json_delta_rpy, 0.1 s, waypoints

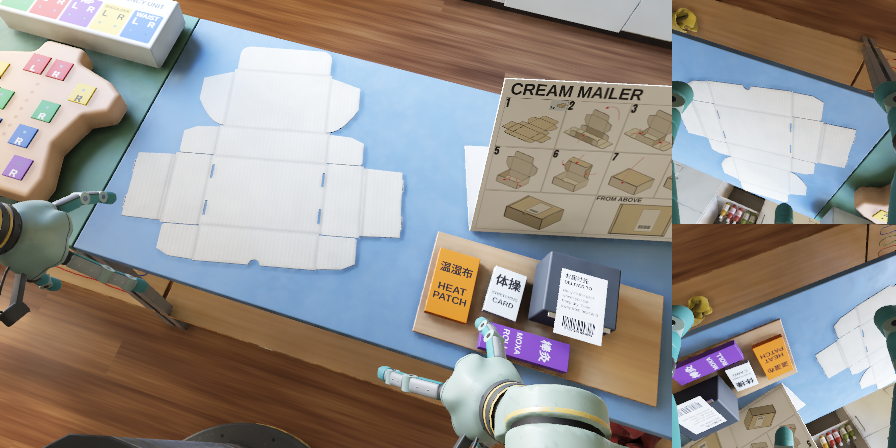R 397 -258 241, 24 25 -94, 66 66 35, 142, tips 0 -82 147, 71 41 147, -71 41 147. L 396 240 244, 25 -23 -94, -66 67 -34, 142, tips 0 82 147, 71 -41 147, -71 -41 147. Base. Camera 268 -147 921, 38 13 -92, 33 -94 1

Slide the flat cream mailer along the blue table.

{"right": {"position": {"x": 3.7, "y": 6.6, "z": 0.0}, "rotation": {"roll": -0.3, "pitch": -0.1, "yaw": -0.3}, "thumb": {"thumb_x": 0.0, "thumb_y": 0.1, "thumb_z": 0.0}, "index": {"index_x": -0.1, "index_y": 0.0, "index_z": 0.0}, "middle": {"middle_x": 0.1, "middle_y": 0.0, "middle_z": 0.0}}, "left": {"position": {"x": 3.6, "y": 6.0, "z": -3.0}, "rotation": {"roll": -1.1, "pitch": 0.1, "yaw": 0.0}}, "base": {"forward": 22.9, "left": 40.6, "turn_left": 0.5}}
